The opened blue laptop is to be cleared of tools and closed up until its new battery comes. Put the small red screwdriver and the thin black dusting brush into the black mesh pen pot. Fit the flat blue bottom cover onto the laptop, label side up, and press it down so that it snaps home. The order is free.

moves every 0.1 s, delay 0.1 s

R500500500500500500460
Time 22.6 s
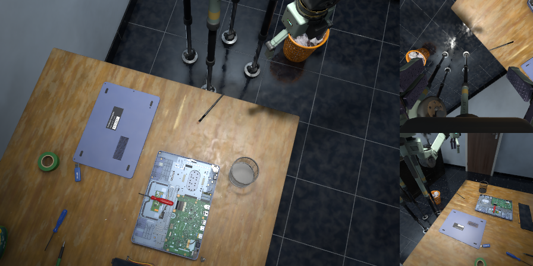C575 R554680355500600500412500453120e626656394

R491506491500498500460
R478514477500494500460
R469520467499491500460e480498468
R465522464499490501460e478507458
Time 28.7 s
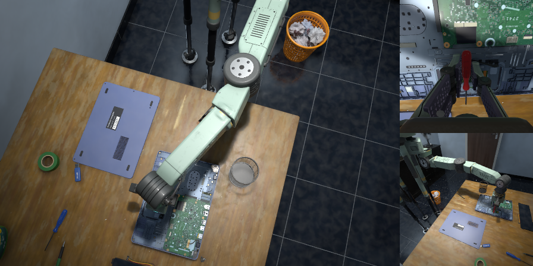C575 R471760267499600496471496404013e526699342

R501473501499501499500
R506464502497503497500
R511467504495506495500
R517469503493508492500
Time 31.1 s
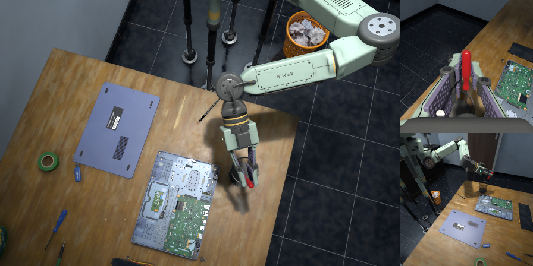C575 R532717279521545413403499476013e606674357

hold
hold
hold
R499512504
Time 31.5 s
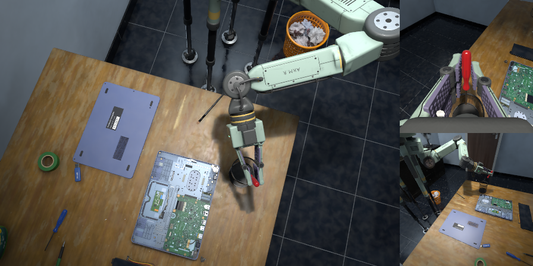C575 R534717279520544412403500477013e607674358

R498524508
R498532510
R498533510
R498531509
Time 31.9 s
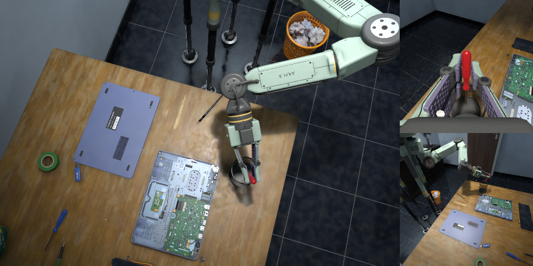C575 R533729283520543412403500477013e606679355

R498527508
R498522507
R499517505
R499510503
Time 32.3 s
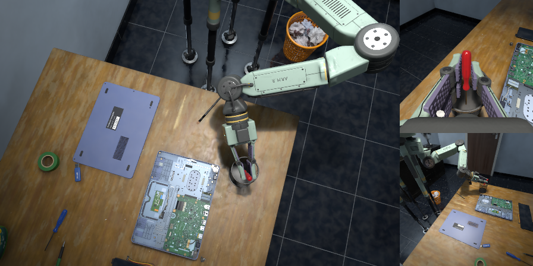C575 R532738286520543412403500477013e605684353

hold
hold
hold
R500500500500500500511
hold
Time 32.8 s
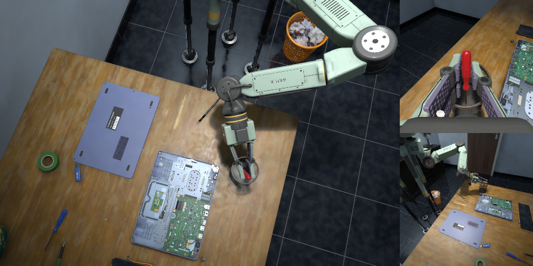C575 R532739286520544412403500477013e604684353

hold
hold
hold
hold
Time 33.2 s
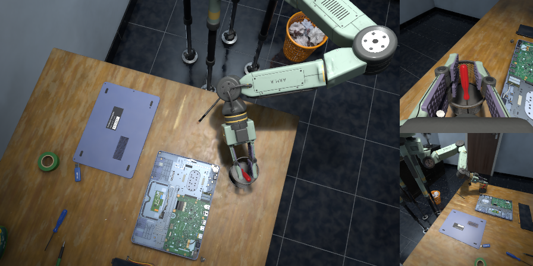C575 R532739286520544412403500477025e604684353

R500493500
R500482500e503493504
R499471503501501499500e505486507
R497463507503502499500e505479510
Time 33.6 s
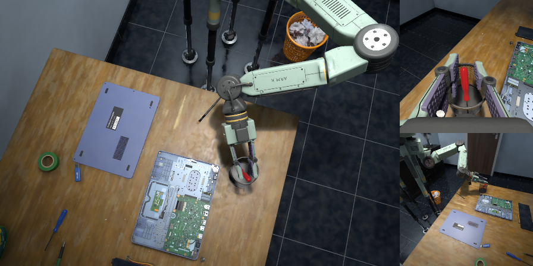C575 R532734287520544412403500478025e605681354

R493466512506504498500e506477511
R489480518510508498500e504485510
R486494521514510497500
R485502522515511496500
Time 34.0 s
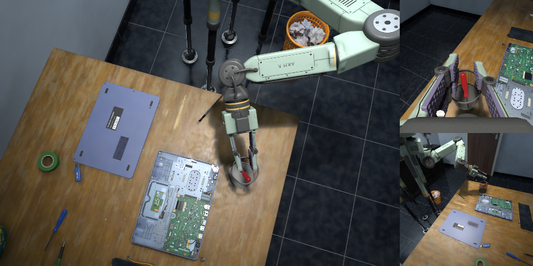C575 R529723291516551415401504484025e607675358

R486505522514511496500
R486506522514511497500
R486506522515511497500
R485506522516511497500
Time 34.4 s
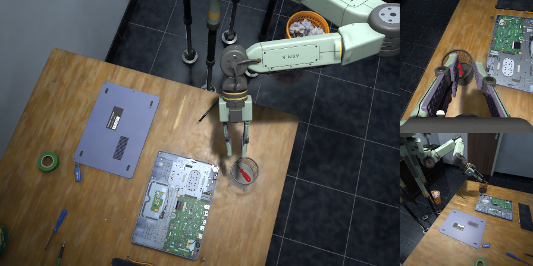C575 R522725302505569428401511504025e608672359

R486506521515511497500
R486506522515511496500
R486506522515511496500
R485505523515511497500e492506492
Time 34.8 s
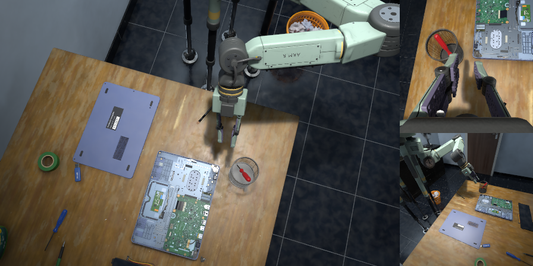C575 R516727312499583444404514523025e606672358

R486506523515511497500e492508491
R487506522515510496500
R486506521515510496500
R486507521515511497500
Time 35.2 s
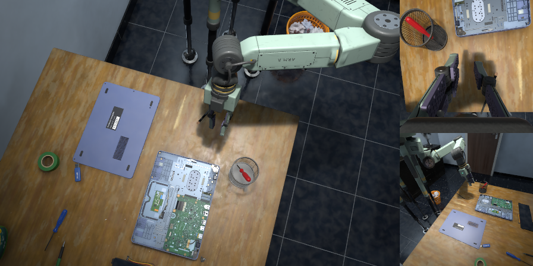C575 R510730321496593464409512540025e602674354

R487509522515511497500
R487511523515511497500
R486517523514511496500
R486526522514510496500
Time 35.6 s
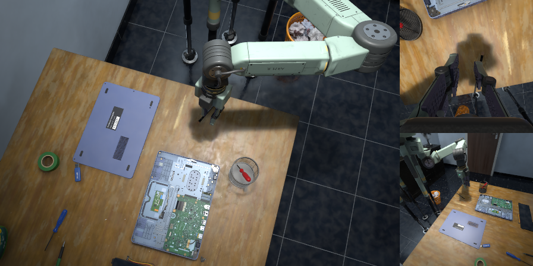C575 R505734331497599486418505556025e595679349

R490536517511508497500
R494546510507505499500
R498547504503502500500
R499540501
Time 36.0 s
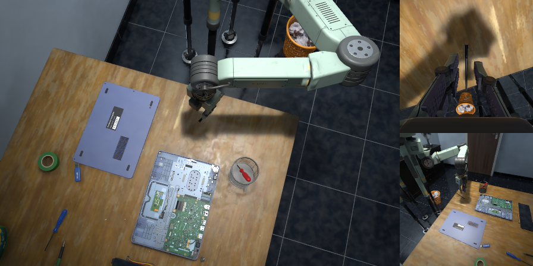C575 R501750337499600500424500565025e591689345

R500527500
R501512500
hold
R500500500
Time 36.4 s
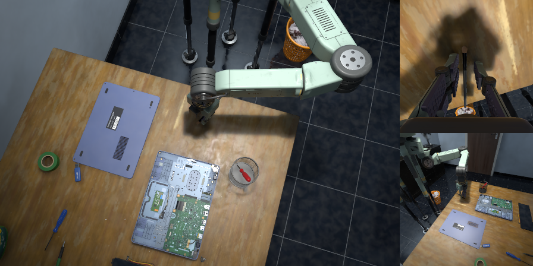C575 R501760337499600500424500565025e591692344

hold
R500501500
R501503500
R502505501500499500500
R502505501
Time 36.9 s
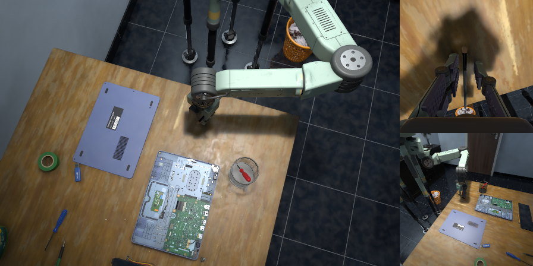C575 R501761337499600500424500565025e591693344

R501504500500499500500
R500503500
R500503500
R500503500
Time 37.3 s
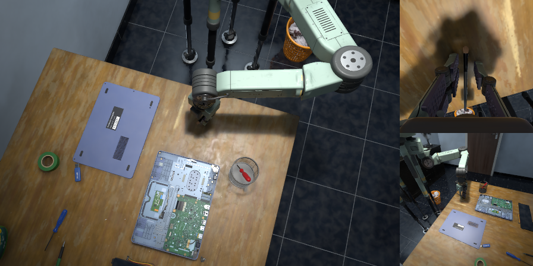C575 R501762337499600500423500564024e592693344

R500500500
hold
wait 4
R500501500500500500489
R500501500500500500482
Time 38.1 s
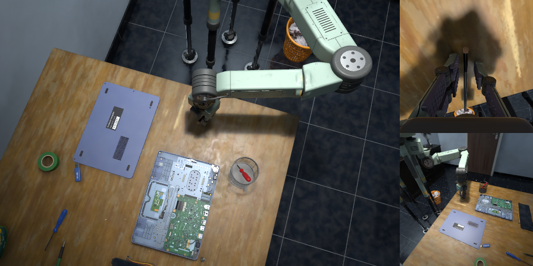C575 R501762337499600500423500564025e592693344

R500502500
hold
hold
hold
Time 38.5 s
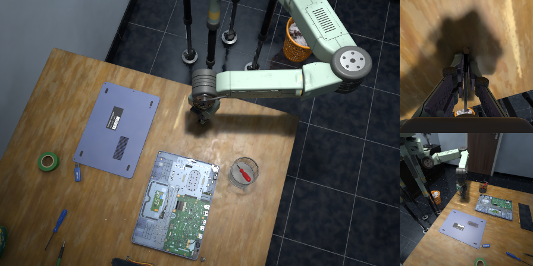C575 R501763337500600500423500564007e592693344

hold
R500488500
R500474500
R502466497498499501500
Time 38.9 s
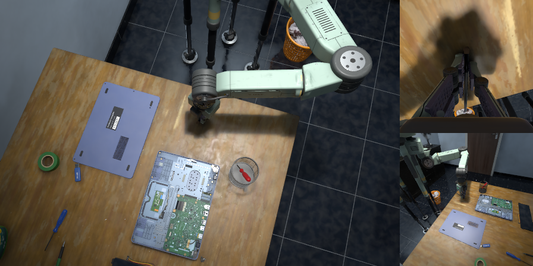C575 R501760337499600500423500564007e592691345

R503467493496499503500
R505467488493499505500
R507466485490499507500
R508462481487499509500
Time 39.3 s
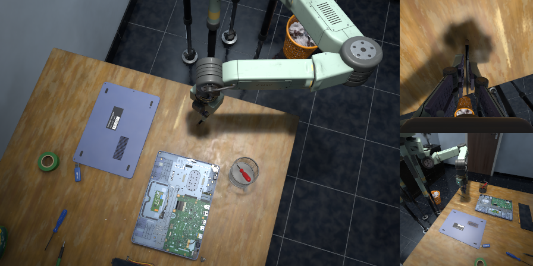C575 R503745334494600492422500563003e598684349

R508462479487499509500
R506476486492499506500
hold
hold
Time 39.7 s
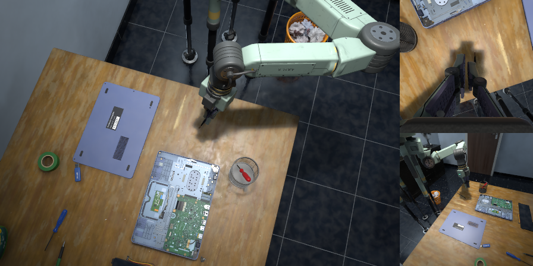C575 R506733327484596478421501561003e605682354

R498512503503500498521
R497524506506499496500
R495534508509499494500
R494537509510499493500
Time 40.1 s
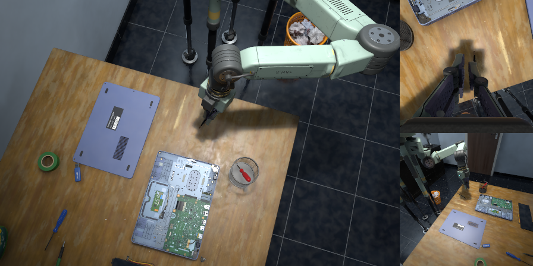C575 R505740329488598484421500561013e601684350

R495535509509499493500
R495534509508499494500
R496529507507499495500
R497523505505499496500
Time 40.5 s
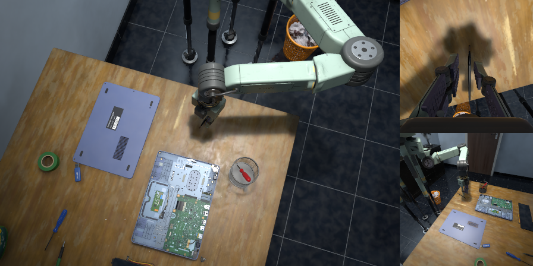C575 R503755332497600496420500560024e593689345

R498513503503499498500
hold
R500500500
hold
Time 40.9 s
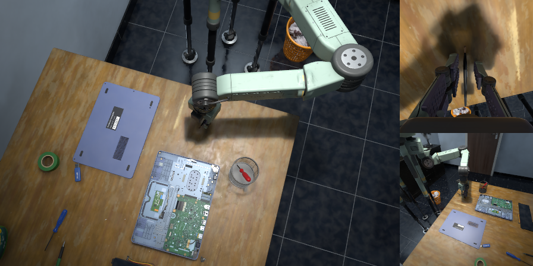C575 R502759333500600500419500559024e591691344

hold
R501501501
R502503502
R502504503500499500500
R502504503
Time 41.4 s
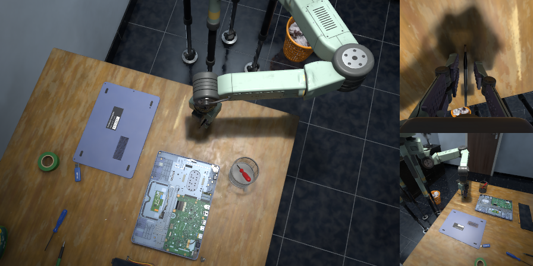C575 R503760334500600500419500559024e592691344

R502504503
R502504502500499500500
R502503501
R501503500
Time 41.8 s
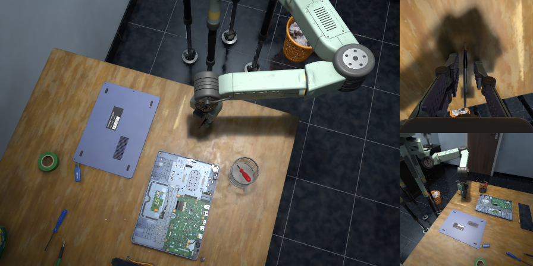C575 R503762335500600500418500558024e593692345

R500503500
hold
R500500500
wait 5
R500500500500500500489
R500501500
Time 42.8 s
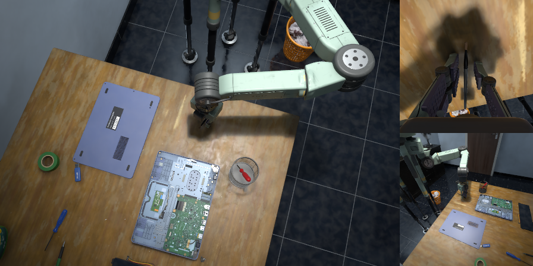C575 R504762335500600500418500558024e593692345

R500501500500500500484
R500501500
R500501500
hold
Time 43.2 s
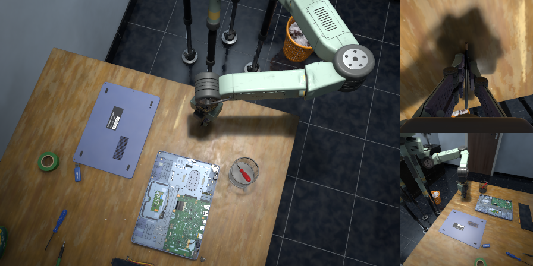C575 R504763335500600500418500558006e593692345

hold
hold
R500488500
R500475500
R501467497498500501500
